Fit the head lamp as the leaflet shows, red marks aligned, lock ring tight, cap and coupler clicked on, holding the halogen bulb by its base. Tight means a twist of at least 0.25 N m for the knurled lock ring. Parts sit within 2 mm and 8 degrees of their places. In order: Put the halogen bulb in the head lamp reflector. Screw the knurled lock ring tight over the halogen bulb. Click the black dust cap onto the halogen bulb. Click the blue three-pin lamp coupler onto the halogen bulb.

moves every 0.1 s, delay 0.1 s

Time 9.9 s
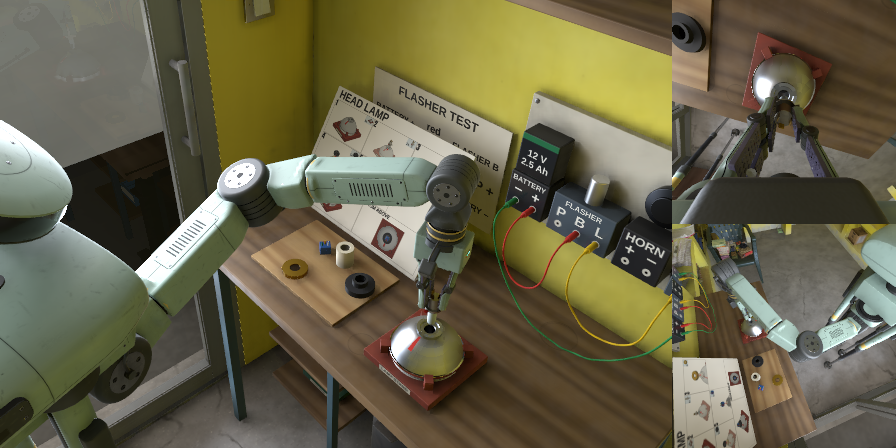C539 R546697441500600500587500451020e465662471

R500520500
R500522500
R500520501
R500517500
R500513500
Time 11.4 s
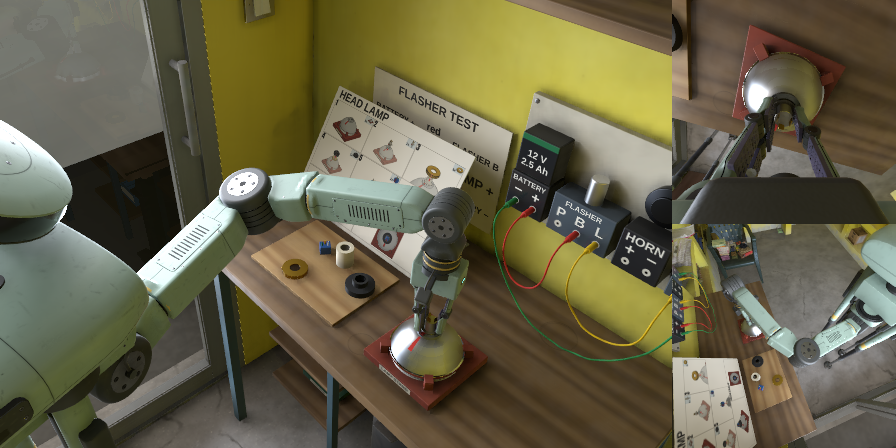C539 R546712441500600500587500451028e464669474

hold
hold
R500491500500500500540
R498481501500499500500
R491475507500496500500
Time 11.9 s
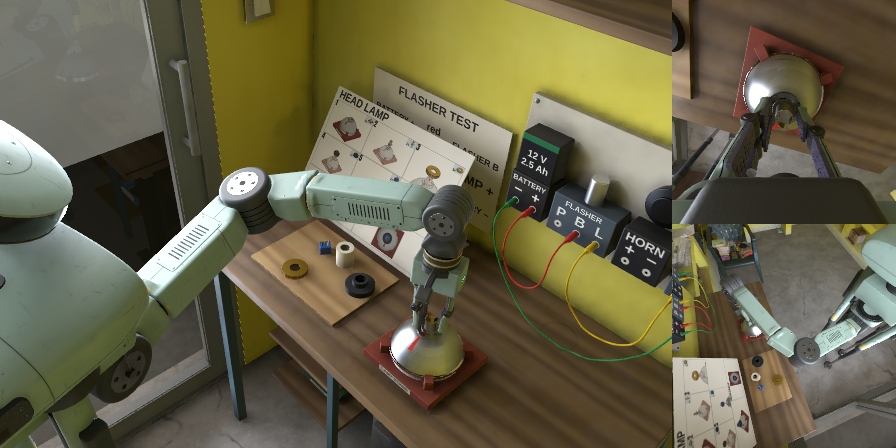C539 R546709441500600500587500451034e464669474

R483477516500493500500
R472484527500488500500
R464495533500483501500
R459502537500479501500
R460504537500478500500
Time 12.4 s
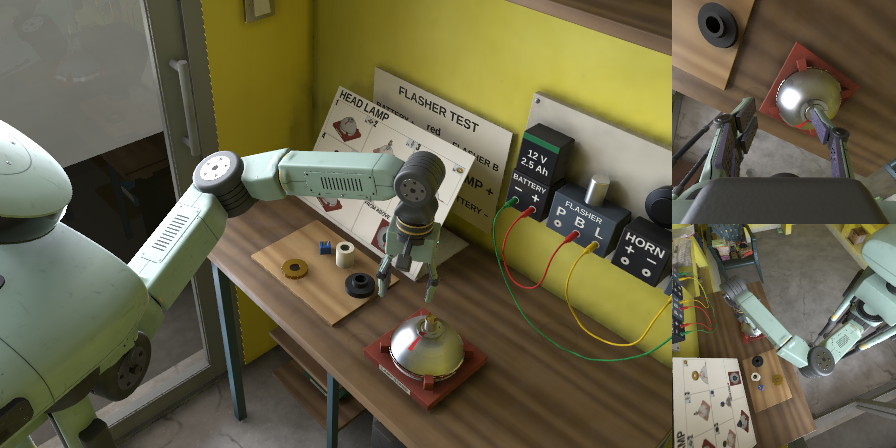C539 R533702453500600500596500471070e452664479

R459504537500477500500
R459505536499477501500
R461506536499477501500
R461508537500477501500
R460508536500477501500
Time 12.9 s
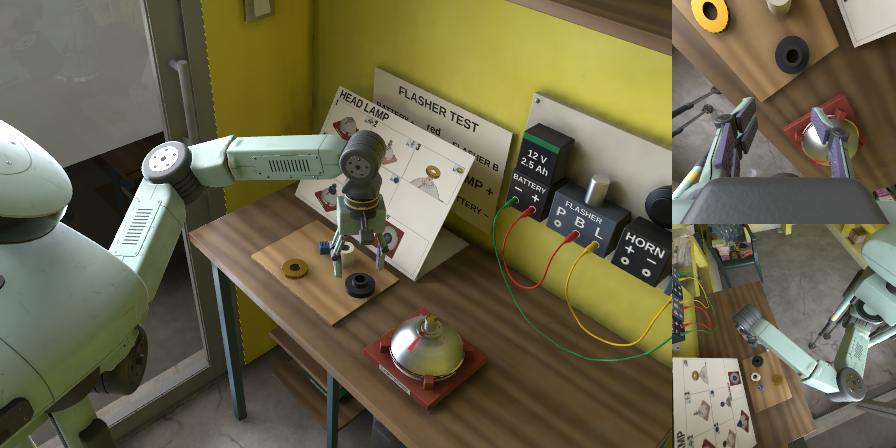C539 R512704473501600500599499513070e428665489

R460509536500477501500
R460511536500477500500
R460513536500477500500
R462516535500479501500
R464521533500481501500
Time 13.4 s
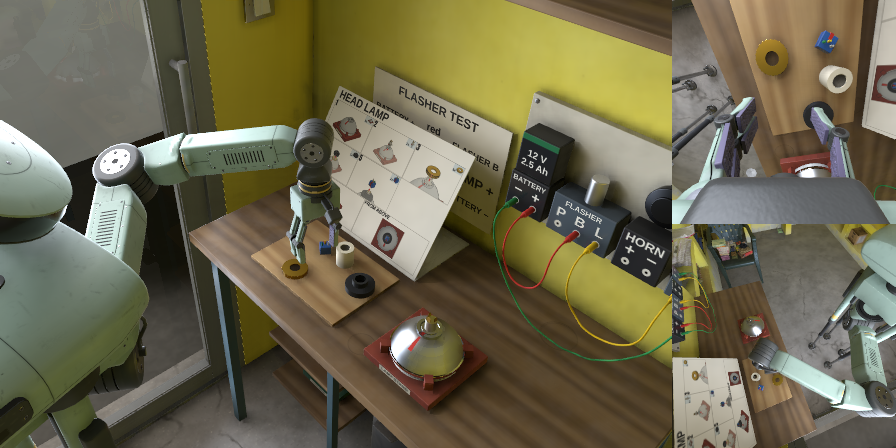C539 R491710492501600500585499552070e404667491

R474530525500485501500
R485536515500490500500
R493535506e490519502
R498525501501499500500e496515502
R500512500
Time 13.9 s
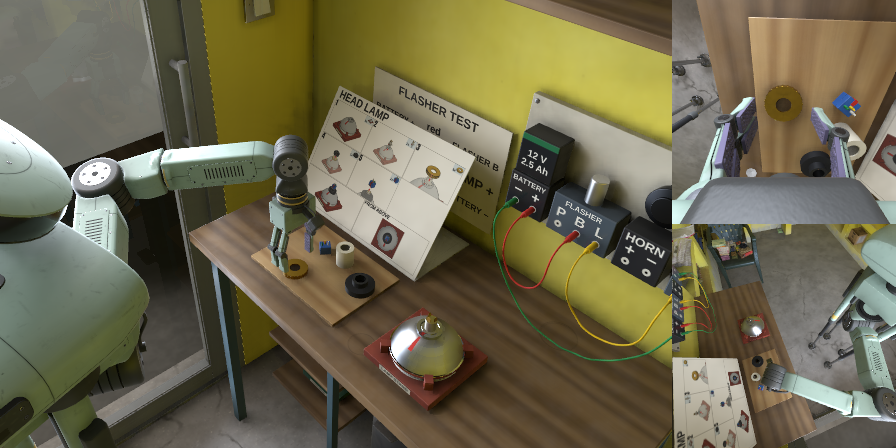C539 R481726501500600499573500568070e392675491

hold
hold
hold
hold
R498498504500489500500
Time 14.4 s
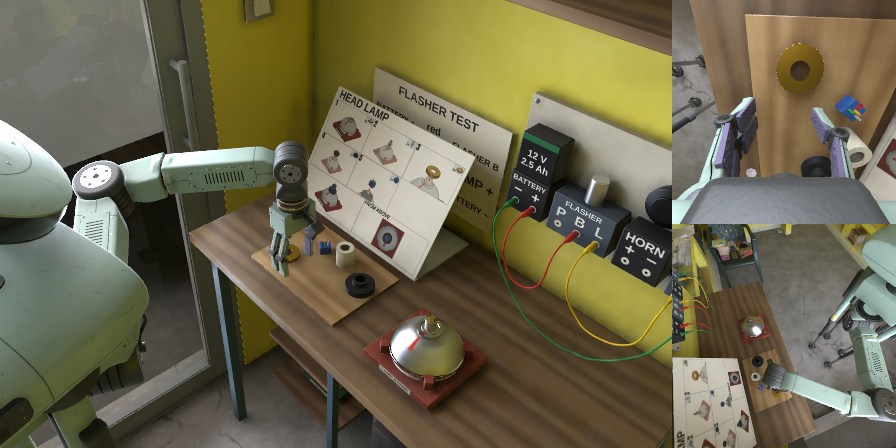C539 R481728501500600500573500568070e392677491

R496497510500478501500
R493497516500471501500
R492499520500469500500
R492502518500470499500
R494503513500475500500
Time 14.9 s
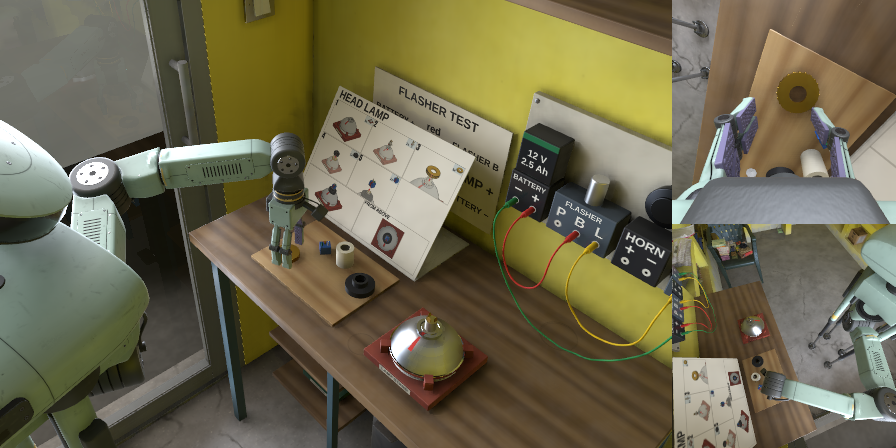C539 R478727508500600500537500593070e390675490

R497502507500484500500
hold
hold
hold
R499498503500489500500
